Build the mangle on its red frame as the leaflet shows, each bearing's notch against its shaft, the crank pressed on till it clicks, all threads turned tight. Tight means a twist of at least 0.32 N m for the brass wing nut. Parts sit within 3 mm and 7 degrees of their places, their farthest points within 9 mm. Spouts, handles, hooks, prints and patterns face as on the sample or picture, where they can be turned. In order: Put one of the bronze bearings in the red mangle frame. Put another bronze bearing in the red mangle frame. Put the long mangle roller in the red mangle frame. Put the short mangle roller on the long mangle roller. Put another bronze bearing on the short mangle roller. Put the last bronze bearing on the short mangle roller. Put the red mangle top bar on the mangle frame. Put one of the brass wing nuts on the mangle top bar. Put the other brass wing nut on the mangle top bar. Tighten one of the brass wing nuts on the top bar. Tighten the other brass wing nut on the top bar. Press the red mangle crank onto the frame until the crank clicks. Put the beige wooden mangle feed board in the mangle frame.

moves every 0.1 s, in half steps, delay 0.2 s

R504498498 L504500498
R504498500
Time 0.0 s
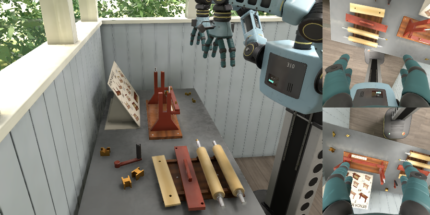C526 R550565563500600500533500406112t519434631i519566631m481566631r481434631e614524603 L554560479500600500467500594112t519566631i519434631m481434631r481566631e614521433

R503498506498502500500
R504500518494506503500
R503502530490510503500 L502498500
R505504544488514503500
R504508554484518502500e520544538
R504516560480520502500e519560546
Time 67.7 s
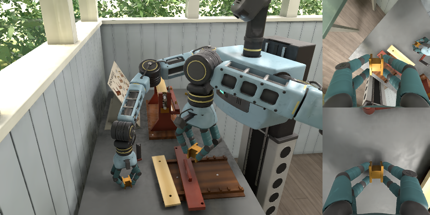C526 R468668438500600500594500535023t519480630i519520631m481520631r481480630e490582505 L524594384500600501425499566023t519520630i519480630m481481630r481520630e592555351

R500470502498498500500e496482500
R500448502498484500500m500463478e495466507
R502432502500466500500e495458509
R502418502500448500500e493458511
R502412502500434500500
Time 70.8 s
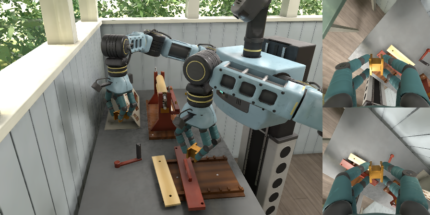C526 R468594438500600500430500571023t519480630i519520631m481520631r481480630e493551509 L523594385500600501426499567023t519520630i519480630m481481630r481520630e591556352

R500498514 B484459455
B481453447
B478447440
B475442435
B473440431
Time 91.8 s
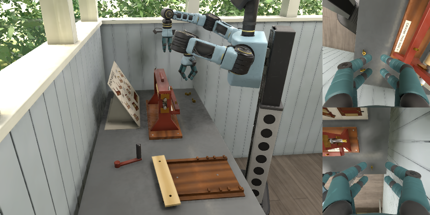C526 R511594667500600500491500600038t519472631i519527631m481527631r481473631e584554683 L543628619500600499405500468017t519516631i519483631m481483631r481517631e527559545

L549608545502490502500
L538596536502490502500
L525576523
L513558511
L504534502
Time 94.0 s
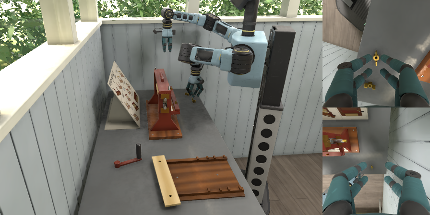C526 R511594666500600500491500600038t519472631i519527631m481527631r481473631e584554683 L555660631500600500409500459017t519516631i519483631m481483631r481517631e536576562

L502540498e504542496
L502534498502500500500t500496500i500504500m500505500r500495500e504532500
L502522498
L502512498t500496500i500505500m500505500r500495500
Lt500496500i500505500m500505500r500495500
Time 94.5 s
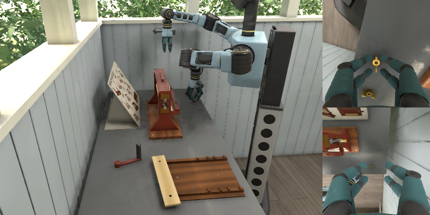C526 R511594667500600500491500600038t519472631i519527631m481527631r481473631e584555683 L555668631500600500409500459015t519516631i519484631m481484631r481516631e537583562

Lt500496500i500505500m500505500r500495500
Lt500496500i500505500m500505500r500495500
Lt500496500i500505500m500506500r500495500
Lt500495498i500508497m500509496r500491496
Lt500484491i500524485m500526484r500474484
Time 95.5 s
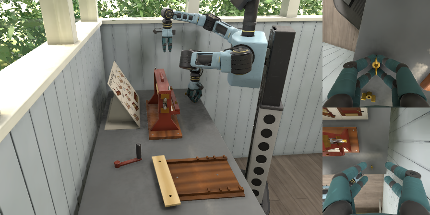C526 R511594666500600500491500600038t519472631i519527631m481527631r481473631e584555683 L555669631500600500409500459000t519507629i519493630m481493631r481507631e537584562

R510508495t500511500i500490500m500490500r500511499 L500486496
R517522494t500507499i500489498m500489498r500512497 L497470492
R529542493t500503500i500497500m500497500r500504500 L489448477
R541560492t500504500i500496500m500496500r500504500 L482430460
R553580488t500508498i500490497m500489497r500510497 L471414439
R561594487500498500500t500519492i500472487m500472487r500528487 L461406422
R567604487t500503499i500495499m500495499r500505499 L456400412
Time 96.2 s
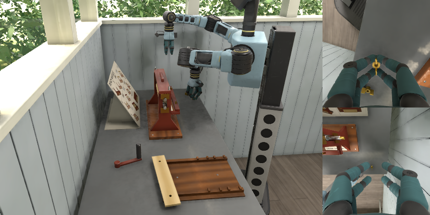C526 R515600666500600500491500600024t519479631i519520630m481520630r481481631e588557686 L554662628500600501409500459000t519507629i519493630m481493631r481507631e534579559

R571608486498498498500t500509497i500486494m500487494r500514494e552536531 L456400408
R573608486498498498500t500492504i500512506m500510505r500490505 L456398408
R573608486i500512505 L456398408
R571608486t500493503 L454398406
R571608486500498500500 L454400406
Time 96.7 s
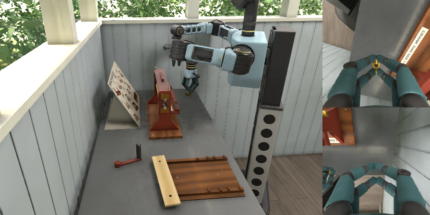C526 R528622664500600500490500599000t519490628i519505626m481507627r481493627e599565693 L545642611500600501409500459000t519507629i519493630m481493631r481507631e523566540

R571608486 L454400406
R569604489500498500500 L454400406
R559594490m500501500r500499500 L454400406t500475483
R545582491 L453402404
R527564493 L451406401
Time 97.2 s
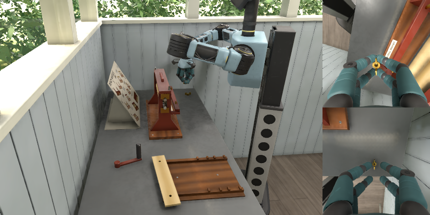C526 R542645661500600500489500599017t519483631i519516631m481516631r481484631e608573697 L535621592500600502409500459000t519507629i519493630m481493631r481507631e521556517

R514548497 L451412397496500498500
R506528497 L448418393
L446428389
R502502498500498500500 L441444384
L441462380
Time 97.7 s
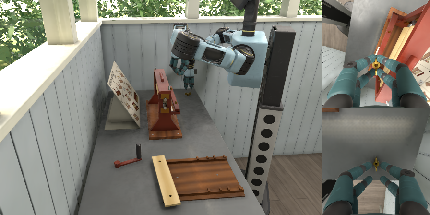C526 R548658660500600500488500599017t519483631i519516631m481516631r481484631e610577697 L524602572500600501409501459000t519507629i519493630m481493631r481507631e526552495

L443480383e542520421
L448492395e539520433
L461498418
R502500500 L471498441
L484498465
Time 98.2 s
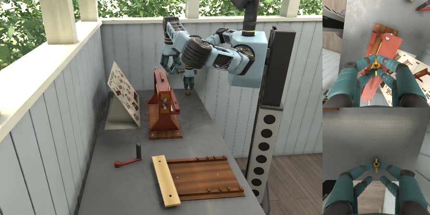C526 R548659660500600500488500599017t519483631i519516631m481516631r481484631e610577697 L512594549501600501409501459000t519507629i519493630m481493631r481507631e535555477

hold
L499500494
hold
hold
hold
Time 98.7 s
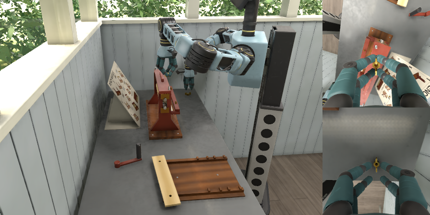C526 R548659660500600500488500599017t519483631i519516631m481516631r481484631e610577697 L508594541501600500409500459000t519507629i519493630m481493631r481507631e538557473

hold
hold
R500498498 L502498502t500475484m500540464
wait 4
R502510500500502500500
R502522502e488498497
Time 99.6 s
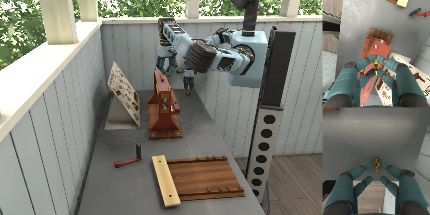C526 R548659660500600500488500599017t519483631i519516631m481516631r481484631e610577697 L508594541501600500409500459000t519507630i519493630m481493631r481507631e537557473

R502536504500504500500e488504497
R502542504 L502500500
R502542502
R502536500t500505500i500496500m500495500r500505500
R502524500
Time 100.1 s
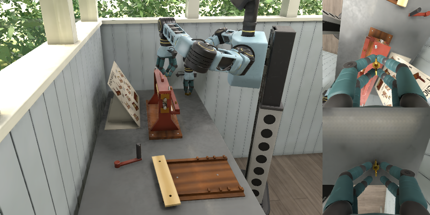C526 R548665660500600500489500599017t519483631i519516631m481516631r481484631e608578697 L508594541501600500409500459000t519507630i519493630m481493631r481507631e537557473

Rt500505500i500496500m500495500r500505500
Rt500505500i500496500m500495500r500505500
Rt500505500i500496500m500495500r500505500
Rt500505500i500496500m500495500r500505500
Rt500505500i500496500m500497500r500503500
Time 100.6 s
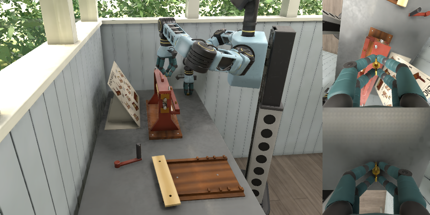C526 R548669660500600500490500599005t519490631i519511631m481510631r481490631e607580696 L508594541501600500409500459000t519507630i519493630m481493631r481507631e537557473

Rt500505497i500491496m500490495r500510495
Rt500516490i500474484m500473483r500527483
Rt500525482i500461470m500461469r500539469
Rt500527481i500460467m500460465r500540465
Rr500540466
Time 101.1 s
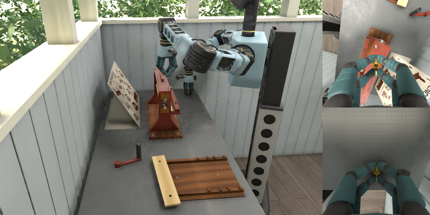C526 R548669660500600500490500599000t519494630i519509630m481507631r481493631e607580696 L508594541501600500409500459000t519507630i519493630m481493631r481507631e537557473

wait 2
R500484498 L504500496500488500500
R498468496500498500500 L505502493500474500500
R487444487500488500500 L509504489500454502500
R473424477500478500500 L510506485500440502500
R458406462500464500500 L510508483500432500500
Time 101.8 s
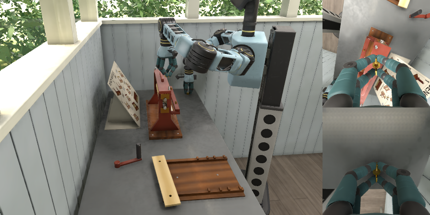C526 R548667660500600500489500599000t519495629i519508630m481507630r481493630e607579696 L508594541501600500411500454000t519507630i519493630m481493631r481507631e538557473

R444394452500454500500 L510508481500428500500t500476485i500539466r500460464
R438386446500448500500 L508508481500426500500
R436384447500448500500e433456473 L510508483500426500500e514500484
R436382447500448500500e430454467 L510516485500430500500
R436382445500446500500e432452463 L510522485502438500500
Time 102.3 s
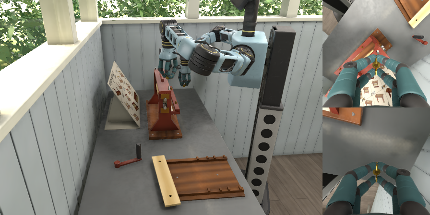C526 R539648653500600500465500594000t519495629i519508630m481507630r481493630e600574695 L510596538500600500442500418000t519507630i519493630m481493631r481507631e540559470

R436384445500446500500e431454457 L507528489500456500500
R434384445500446500500 L505530493
R431384443500446500500 L504522498500492500500
R429388441500446500500
R427392439500444502500
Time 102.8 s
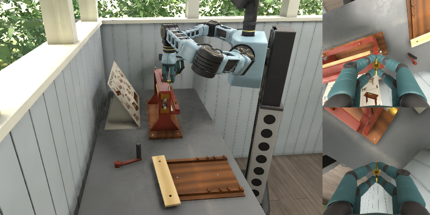C526 R525623642500600500432500573000t519495629i519508630m481507630r481493630e586564687 L511601535500600500479500402000t519507630i519493630m481493631r481507631e543560467

R423400436498442502500
R416418429498440502500
R409440423500442502500t500525483
R411470425500448502500
R423496436500456502500
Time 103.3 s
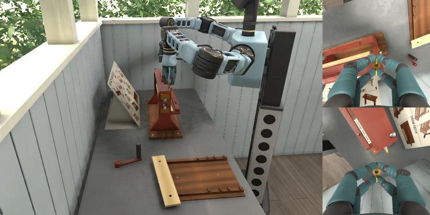C526 R508602629501600500408501539000t519495629i519508630m481507630r481493630e571556671 L511602535500600500479500402000t519507630i519493630m481493631r481507631e543560467

R449520457500470502500
R474530479
R491526495
hold
hold
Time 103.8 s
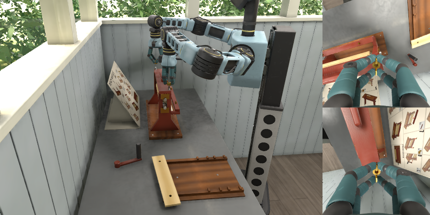C526 R493600616501600500401501511000t519495629i519508630m481507630r481493630e560556652 L511602535500600500479500402000t519507630i519493630m481493631r481507631e543560467

R502502502
hold
Lm500541463
hold
R504498504
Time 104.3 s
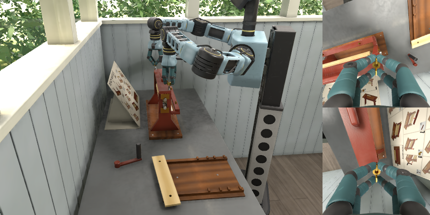C526 R493602616500600500401500511000t519495629i519508630m481507630r481493630e560557652 L511602535500600500479500402000t519507630i519493630m481493631r481507631e543560466

R505498506 L502498504
hold
hold
hold
L504498502
hold
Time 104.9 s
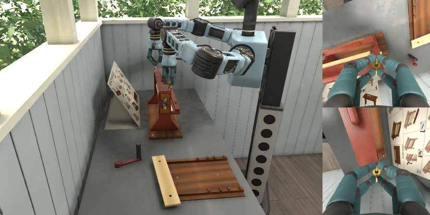C526 R493602617500600500401500511000t519495629i519508630m481507630r481493630e560557653 L511602535500600500479500402000t519507630i519493630m481493631r481507631e543560467

hold
R504502502 L502500502
R506506501 L502504502500498502500
R506508501500492500500 L504508504500494502500
R506508499500482500500 L504508504500486500500
R504506500500470500500 L504506502500480500500
R502504502498462500500 L502504502500474500500
R502504502498456500500 L502504502500470500500t500477486
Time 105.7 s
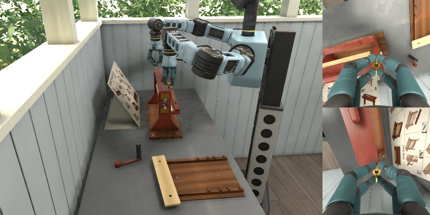C526 R493603617500600500400500507000t519495629i519508630m481507630r481493630e560558653 L511603535500600500483500402000t519507630i519493630m481493631r481507631e543561467

R504504502500454500500t500525484i500460466m500460465 L502504502500468500500
R504506502500458500500 L502504502500472500500
R504506502500468500500 L502506500500480500500
R504508502500478500500 L504508500
R504510504 L504510502
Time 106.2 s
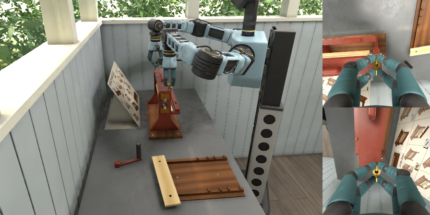C526 R493605617500600500403500477000t519495630i519508630m481507630r481493630e560559653 L511605535500600500503500400000t519507630i519493630m481493631r481507631e543561467

R504512504 L504510502
R504512504 L502512502
R504510502
R504506502 L504504502
hold
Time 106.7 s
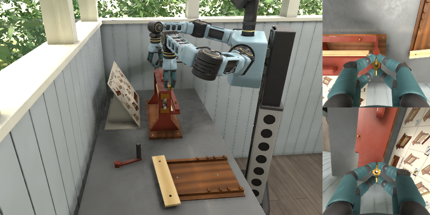C526 R493607617500600500405500467000t519495630i519508630m481507630r481493630e560560654 L511607535500600500508500400000t519507630i519493630m481493631r481507631e543562466

R504500504
hold
hold
R504500504500526500500 L502500502498524500500
R504502504500568500500 L502500502498568500500
R504502504500608500500 L502502502498606500500
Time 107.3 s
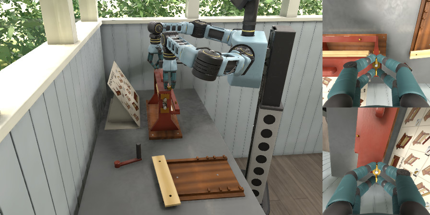C526 R493608617500600500405500468000t519495630i519508630m481507630r481493630e560561654 L511608535500600501508501400000t518507630i519493630m481493631r481507631e543562466

R504502504498630500500 L502502502500628500500
R504502504498638500500 L502502502500636500500
R504502504500640500500 L502500502498640500500
R502502504500640500500 L504500502498640500500
R502502504500640500500 L504502502498640500500
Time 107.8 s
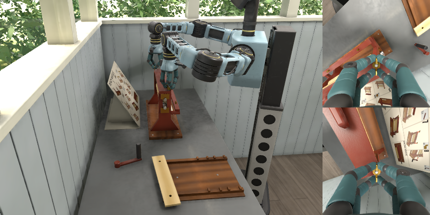C526 R493608617500600500406500535000t519495630i519508630m481507630r481493630e560560654 L511608535499600501442500418000t519507630i519493630m481493631r481507631e543563466

R503502506498642500500 L504502502498640500500
R503500506498642500500 L504500502498640500500
R505500506500642500500 L504500504498640500500
R505502506500642500500 L504500504498640500500
R505502506500642500500 L504502504498640500500
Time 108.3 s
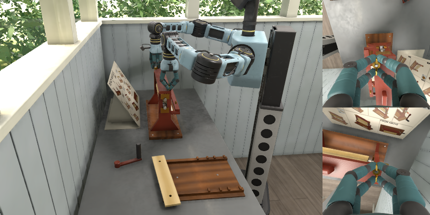C526 R493608616500600500480500598000t519494630i519508630m481507630r481493630e560559654 L511608535500600500400500506000t518507630i519494630m481494631r481507631e542565466

R505500506500640500500 L504500504500640500500
R505500506500640500500 L504500504500640500500
R505502506500642500500 L504500502500640502500
R505502506500642500500 L506500501500640502500
R505502506500642500500 L506500501498640502500
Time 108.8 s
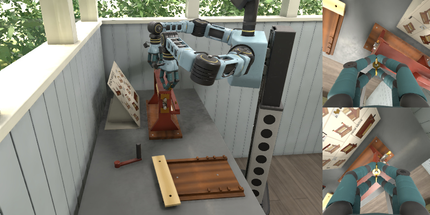C526 R493608616500600500572500569000t519494630i519508630m481507630r481493630e561558654 L511608535500600500453500588000t519507630i519494630m481494631r481507631e542566467

R505500506500640500500 L506500501498640502500
R507500505502640498500 L506500501498640500500
R507502505502642498500 L506502501500640500500
R507502505500642498500 L506500501500640500500
R507502505500642500500 L506500501500640500500
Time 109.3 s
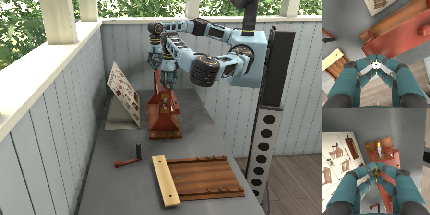C526 R493608616500600500597500475000t519494630i519508630m481507630r481493630e561557654 L511608535500600500550500587000t519507630i519494630m481494631r481507631e541568467

R507500505500640500500 L506500501500640500500
R507500505500640500500 L506500501500640500500m500540462r500459463
R507500505500642500500 L506502499500640500500
R507502505500642498500 L504500500500640500500
R506502503500642498500 L504500500500640500500
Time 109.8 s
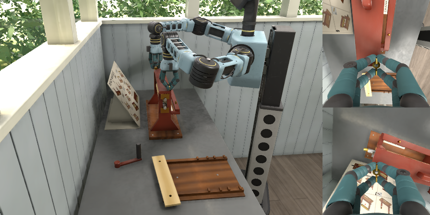C526 R493608617499600500531500405000t519494630i519508630m481507630r481493630e561555654 L511608535500600500600500503000t519507630i519494630m481493631r481507631e541569467

R506502503500616498500 L504500500500616500500
R506502503500574500500 L504500500500572500500
hold
L504500500500510500500
hold
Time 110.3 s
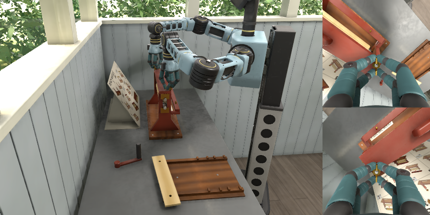C526 R493608617500600500446500416000t519494630i519508630m481507630r481494630e561554653 L511608535500600500566500425000t519507630i519494630m481493630r481507631e541570467

hold
R504498502500500500500 L504498502500500500500
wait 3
R504500504500502500500t500521487i500465472m500464471r500536472 Lt500480489i500535473m500537470r500463470
R506502503500504498500t500509496i500483491m500483491r500517491 L504500502500502500500t500491496i500517491m500518490r500482490
Rt500499500i500501500m500501500r500499500 Lt500501500i500499500m500499500r500501500
Rt500497500i500503500m500503500r500497500 Lt500503500i500497500m500497500r500503500
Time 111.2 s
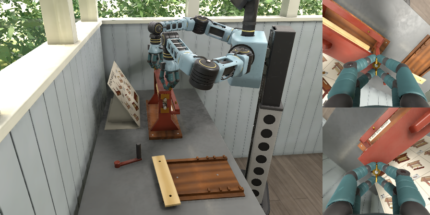C526 R493608617499600500442500419000t519494630i519508630m481507630r481493630e562553653 L511608535499600500562501421000t519507630i519494630m481493630r481507631e541570467

Rt500496500i500504500m500504500r500495500 Lt500504500i500496500m500496500r500504500
R504502504500494500500t500485500i500514500m500513499r500484500 L502502502500492500500t500515501i500486500m500485500r500516500
R504500502500456500500t500482501i500520500m500519500r500482501 L502500500500456500500t500517501i500481500m500481500r500518500
R502498502500416502500i500514500m500515500r500486500 L502498500500414500500i500485500m500486500r500514500
R502498500500384502500i500506500m500507500 L502498500500384500500i500493500
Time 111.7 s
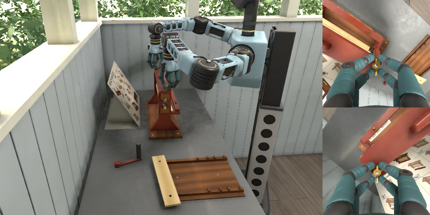C526 R493608617500600500441500419011t519487630i519515631m481514631r481487631e561554653 L511608535500600500562500421011t519514630i519487631m481487631r481513631e541571467

R502498502500372500500r500497500 L504498502500370500500i500498500
R504498502500368500500 L504498502500366500500
R504500502500366500500 L504498502500366500500
R504500502500366500500 L502498500500366500500e502494498
R502498502500366500500 L502498500500364500500
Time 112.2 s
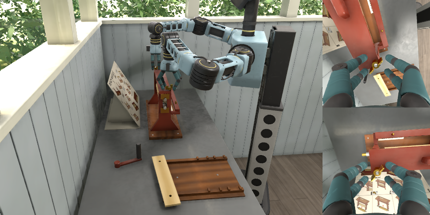C526 R493608617500600500513500401038t519473631i519528631m481527631r481473631e561555653 L511608535500600500599500486038t519527631i519473631m481473631r481527631e541571467

R502498502500366502500 L502498500500364502500
R502500500500366502500 L504498502500364502500
R502500502500366500500 L504498502500366502500
R502498502500368500500 L504498502502366500500
R504498502500366500500 L502498502502366500500e500492502
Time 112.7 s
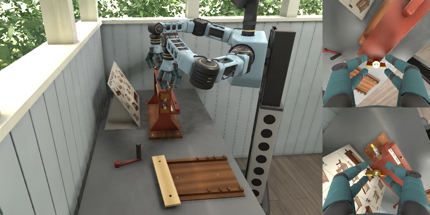C526 R493608617500600500589500455038t519473631i519528631m481527631r481473631e561557654 L511608535500600500566500575038t519527631i519473631m481473631r481527631e541570467

R504498500500366502500t500505500i500496500m500495500r500505500 L502498502500364500500t500495500i500505500m500505500r500495500
R504500502500366502500 L504498502500364500500
R502498502500374500500t500505500i500496500r500505500 L504498502500372500500t500495500m500505500r500495500
R502498502500408500500t500505500i500496500m500496500r500505500 L504498500500408500500t500495500i500504500m500505500r500495500
Rt500505500i500496500m500496500r500505500 L502498500500448500500t500495500i500504500m500505500r500495500
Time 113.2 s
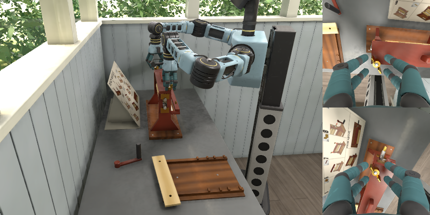C526 R493608617500600500587500549032t519477631i519525631m481524631r481476631e560559654 L511608535500600500474500597031t519524631i519476631m481476631r481524631e541569467

R504500500500480500500t500505500i500496500m500496500r500505500 Lt500495500i500504500m500505500r500495500
Rt500505500i500496500m500496500r500505500 Lt500495500i500504500m500505500r500495500
Rt500505500i500496500m500496500r500505500 Lt500495500i500504500m500505500r500495500
R502498502500508500500t500505500i500496500m500496500r500505500 L502498502500508500500t500495500i500504500m500505500r500495500
R502498502500544500500t500505500i500496500m500496500r500505500 L502498502500544500500t500495500i500504500m500505500r500495500
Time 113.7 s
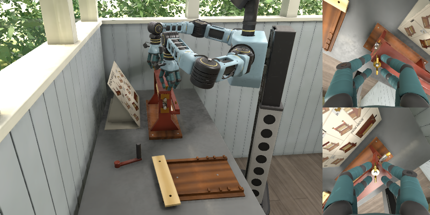C526 R493608617500600500561500580019t519484631i519520631m481519631r481483631e560560654 L511608535500600500437500578018t519516631i519482631m481483631r481517631e541569466

R502498502500586500500t500505500i500496500m500496500r500505500 L502500502500586500500t500495500i500504500m500505500r500495500
R504500502500618500500t500500499i500496500m500496500r500505500 L504500502500618500500t500495500i500504500m500505500r500495500
R504500504500630500500t500499499i500496500m500496500r500505500 L504500502498632500500t500495500i500504500m500505500r500499499
R504500504500634500500i500496501m500496501r500505500 L504498502498636500500t500495500i500504500m500505500r500500499e496498504
R504498502500636500500i500496500m500496500r500505500e504486496 L504498500500638500500t500499500i500500501m500503500r500497499
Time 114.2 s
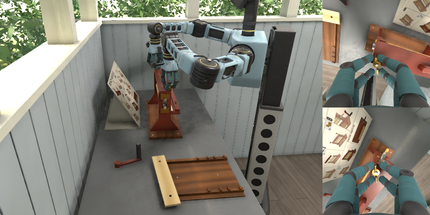C526 R493608617500600500586500551008t519489631i519514631m481513631r481490631e560559654 L511608535500600500472500596005t519509631i519488631m481490631r481512632e541570467

R504498502500636500500i500496500m500501500r500501500 L504498500500638500500t500489494i500518491m500516491r500479490
R504498502500636500500t500501500i500495500m500500499 L504500500500636500500t500479486i500534477m500530478r500464477
R504500502500636500500t500501500i500495500 L504500502500636500500t500472479i500542465m500538466r500457465
R504500502500636500500t500505498i500493497m500490496r500509496 L504498502500636500500r500459467
R504500502500636500500t500516492i500478486m500473486r500526485 L504496502500638500500t500474481i500540467
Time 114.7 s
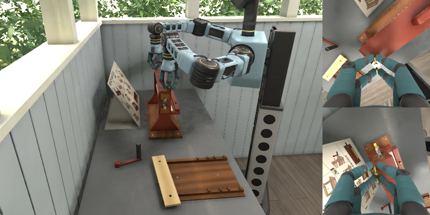C526 R493608617500600500590500457005t519487631i519508631m481513632r481493632e561557654 L511608535500600500565500576000t519505630i519490631m481495630r481510631e541570467

R502498502500636500500t500526484i500466472m500460472r500537470 L504496502500638500500
R502498502500636500500t500528482i500463467m500457466r500540464 L504496504500638500500e498498502
R502496504500636500500 L504498504500636500500
R502496504500636500500t500526484 L506498503500636500500
R502496504500628500500t500520489i500470478m500466477r500532476 L506496503500630500500t500480487i500533477m500530477r500467478
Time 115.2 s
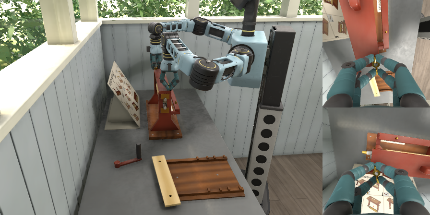C526 R493609617500600500514500401000t518490629i519504630m481510631r481496630e561555654 L511609535500600499599500487000t519504630i519490630m481495630r481509630e541571467

R502496504500592500500t500507497i500489494m500487494r500512494 L506496503500594498500t500493496i500513494m500512494r500488494
R503496506500552500500t500499500i500501500m500501500r500499500 L508496503500554498500t500501500i500499500m500499500r500501500
Rt500497500i500503500m500503500r500497500 Lt500503500i500497500m500497500r500503500
Rt500495500i500504500m500504500r500495500 Lt500505500i500496500m500496500r500505500
Rt500482501i500521500m500515499r500477500 Lt500519501i500484500m500482500r500518500
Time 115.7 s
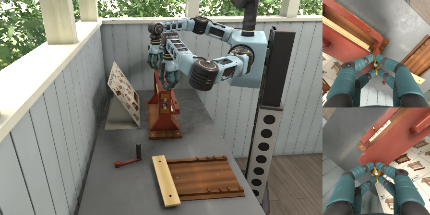C526 R493609616500600500440500420000t518489630i519506630m481512631r481495631e562554653 L511608535500600500561500421000t519505630i519488631m481494630r481510631e541571467

Rt500486501i500524500m500516499r500480500 Lt500519501i500480499m500479500r500516500
R502500500t500492501i500517500m500512499 Lt500515501i500487499m500485500r500511500
Ri500506500m500504500 L500500500i500497500
Rt500499500m500499500 Li500503500
R504500502500478500500i500499500
